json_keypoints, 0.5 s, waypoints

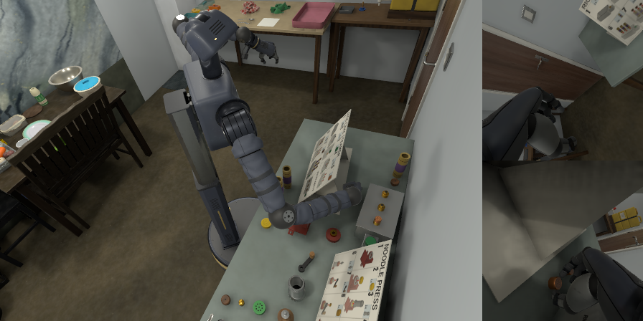R 498 -338 824, 34 -10 -93, 30 96 0, 15, tips 15 26 124, 15 68 125, 6 43 74, -10 40 66, -21 39 59. L 399 399 1172, 22 36 -91, -85 53 0, 32, tips 15 -15 124, 15 -79 126, 6 -43 74, -10 -41 66, -22 -39 59. Base. Camera -28 -922 1963, 8 67 -74, 95 -28 -15
{"right": {"points": [456.6, -325.8, 936.2, 492.5, -354.7, 824.0, 502.8, -321.5, 824.1], "thumb": [15.1, 25.7, 123.9], "index": [15.4, 67.8, 125.3], "middle": [5.8, 43.2, 73.8], "ring": [-10.1, 40.2, 65.9], "little": [-21.0, 39.3, 59.3]}, "left": {"points": [372.7, 356.3, 1280.7, 377.5, 412.6, 1171.7, 421.3, 385.4, 1171.8], "thumb": [15.5, -14.7, 124.4], "index": [15.0, -79.3, 125.8], "middle": [6.1, -43.2, 73.7], "ring": [-10.3, -40.6, 66.1], "little": [-21.6, -39.3, 59.5]}, "base": [0.0, 0.0, 0.000]}

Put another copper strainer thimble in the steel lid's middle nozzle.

{"right": {"points": [455.9, -326.3, 930.1, 493.0, -352.0, 818.1, 501.3, -325.6, 818.2], "thumb": [15.5, 30.6, 123.7], "index": [15.8, 60.4, 124.2], "middle": [5.7, 43.4, 73.4], "ring": [-10.2, 40.2, 65.8], "little": [-21.0, 39.2, 59.1]}, "left": {"points": [372.6, 356.5, 1280.7, 377.5, 412.7, 1171.7, 421.2, 385.6, 1171.8], "thumb": [15.8, -14.6, 124.4], "index": [15.0, -79.2, 125.8], "middle": [6.1, -43.3, 73.3], "ring": [-10.3, -40.6, 66.2], "little": [-21.5, -39.5, 59.7]}}
